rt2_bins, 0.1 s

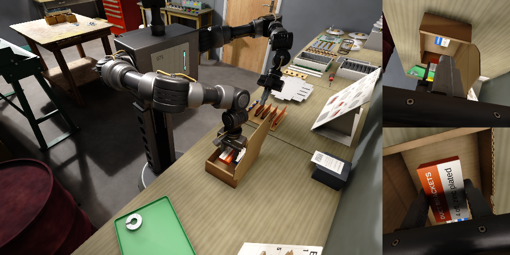R 543 -39 102, 0 0 -100, -99 -16 0, 49. L 500 241 218, 10 -57 -82, 99 17 0, 0. Base. Camera 862 -543 776, -55 50 -66, 68 73 -1

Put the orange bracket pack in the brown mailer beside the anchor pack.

0 128 127 115 128 128 128 149 128 128 128 128 128 128 255 128 128 128
